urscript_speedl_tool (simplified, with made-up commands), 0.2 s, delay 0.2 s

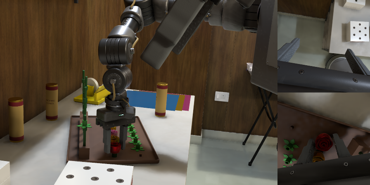R -47 416 994, 0 100 0, -77 0 -63, 44. L 34 42 385, -48 87 13, 27 0 96, 110. Base. Camera 451, 1 24 97, 100 -6 0

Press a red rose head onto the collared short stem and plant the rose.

right: speedl(in_tool([-0.001, -0.001, -0.006, 0.00, 0.00, 0.00]), a=5)
right: rq_move(195)
left: speedl(in_tool([0.000, 0.000, 0.000, 0.00, 0.00, 0.00]), a=5)
left: rq_move(0)
set_base([0.000, 0.000, 0.00])
